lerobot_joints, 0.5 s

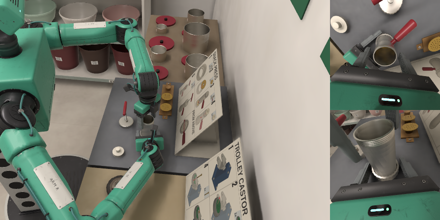R joints 53 56 -74 110 -53 37 -71, 515 -108 19, 5 92 -40, 100 -5 -1, 73. L joints 90 5 -89 91 -90 91 -141, 514 -107 99, 0 1 -100, 74 67 0, 72. Torso joints 584. Camera 403 -907 979, 16 69 -71, 98 -18 4
{"right_j1.pos": 52.6, "right_j2.pos": 56.5, "right_j3.pos": -74.1, "right_j4.pos": 109.5, "right_j5.pos": -53.1, "right_j6.pos": 37.0, "right_j7.pos": -70.9, "right_grip.pos": 66, "left_j1.pos": 90.2, "left_j2.pos": 4.5, "left_j3.pos": -89.5, "left_j4.pos": 91.4, "left_j5.pos": -89.7, "left_j6.pos": 90.7, "left_j7.pos": -140.7, "left_grip.pos": 66, "t1.pos": 584.1}

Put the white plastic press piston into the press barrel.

{"right_j1.pos": 53.8, "right_j2.pos": 56.6, "right_j3.pos": -74.1, "right_j4.pos": 110.5, "right_j5.pos": -53.6, "right_j6.pos": 37.1, "right_j7.pos": -69.0, "right_grip.pos": 64, "left_j1.pos": 92.3, "left_j2.pos": 4.0, "left_j3.pos": -87.7, "left_j4.pos": 91.7, "left_j5.pos": -87.5, "left_j6.pos": 92.7, "left_j7.pos": -140.0, "left_grip.pos": 62, "t1.pos": 584.2}
